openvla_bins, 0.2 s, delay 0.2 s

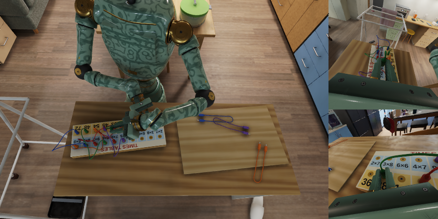R -79 70 989, 43 90 5, -87 42 -27, 13. L -218 84 814, -89 22 40, -1 -89 46, 13. Base. Camera 1849, 4 -46 -89

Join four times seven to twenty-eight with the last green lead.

129 126 125 128 127 127 64 128 128 128 128 128 128 0 128 128 128
